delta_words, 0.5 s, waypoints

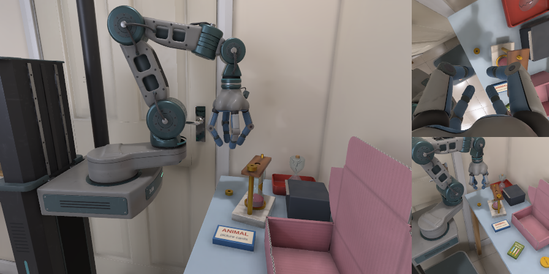R 74 202 717, 0 100 0, 16 0 -99, 42, tips 0 -31 158, 30 0 157, 0 30 158, -31 0 158. Base. Camera 406, 0 26 97, 100 0 0

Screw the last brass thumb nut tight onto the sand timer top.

R left 4 down 49 away 32 ccw 54 open 1t500499500i501500500m500500500r500500500 B500500500
